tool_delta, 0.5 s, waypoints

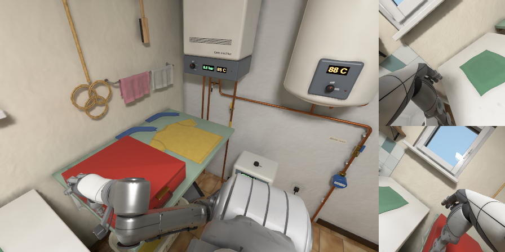R -318 479 332, -46 87 20, -79 -50 35, 104, tips 9 -10 133, 25 112 135, 7 113 135, -11 113 131. L -694 478 -89, 0 100 0, 85 0 -52, 104, tips 9 10 133, 25 -112 135, 6 -113 135, -11 -113 131. Base. Head -63 31. Camera 720, 0 52 85, 100 0 0

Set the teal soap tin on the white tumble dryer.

R500500501t500500500i500500500m500500500r500500500 L500499500t500500500i500500500r500500500 B525442469
